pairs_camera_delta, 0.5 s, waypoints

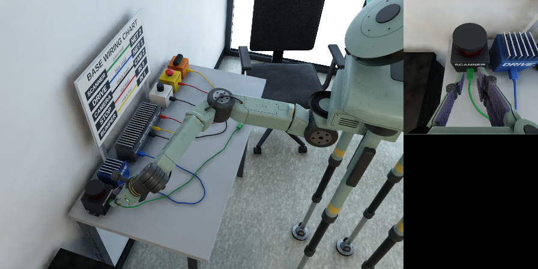R -288 218 1185, -60 37 71, 32 -70 64, 27. Base. Camera 1093, 0 -67 -74

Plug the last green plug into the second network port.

position x=+85 y=-61 z=+7 rotation rx=-0.2 ry=+13.8 rz=+13.3 grip=+7 | base forward=+0 left=+0 turn_left=+0.0
